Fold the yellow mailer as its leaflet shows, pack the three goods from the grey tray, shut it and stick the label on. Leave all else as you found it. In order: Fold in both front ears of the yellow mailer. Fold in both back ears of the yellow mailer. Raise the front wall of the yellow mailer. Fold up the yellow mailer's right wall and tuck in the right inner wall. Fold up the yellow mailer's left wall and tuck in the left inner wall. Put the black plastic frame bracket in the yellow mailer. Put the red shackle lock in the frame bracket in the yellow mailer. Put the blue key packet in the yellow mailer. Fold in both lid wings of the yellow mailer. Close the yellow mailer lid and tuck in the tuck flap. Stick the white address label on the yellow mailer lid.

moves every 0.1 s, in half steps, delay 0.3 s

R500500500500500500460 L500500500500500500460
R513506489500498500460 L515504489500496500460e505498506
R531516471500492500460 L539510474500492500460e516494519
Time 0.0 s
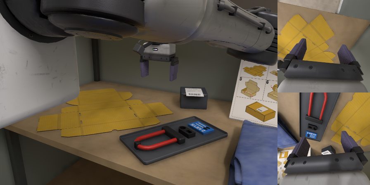C517 R516549440500600500414500551094e561510372 L405556460500600500414500551094e335541430

R536516467500492500500 L542510473500492500460e517494520
R520508483 L523506485500496500460
R501500498500498500460 L502500497500500500460
R496500502500500500460 L496498502500500500460
R500500500500500500460 L500500500500500500460
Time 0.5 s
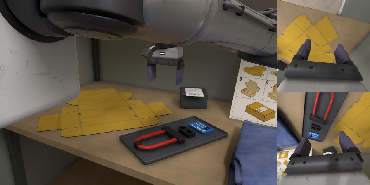C517 R522551435500600500412500548080e565511367 L411557455500600500412500547068e338540433

R503500500500500500460 L503502500500500500460
R502500501500500500460 L500500500500500500464
R500500500500500500460
R498500499500500500464
hold
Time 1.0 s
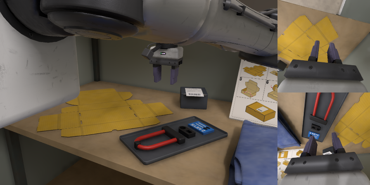C517 R522551435500600500412500547037e565511366 L411557456500600500412500547018e338540433

R500500500
hold
R506502495 L508502496e504500505
R533514472500496500500 L539510474500494500500e521500518
R553524455500492500500 L562516459500492500500e538500530
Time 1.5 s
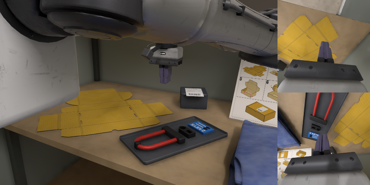C517 R521551435500600500412500547000e565511366 L411557456500600500412500547000e338540433

R543520462 L549514467500494500500e531500522
R515508486500496500500 L518506486
R496500502500498500500 L497498500
hold
R510502493 L509502494
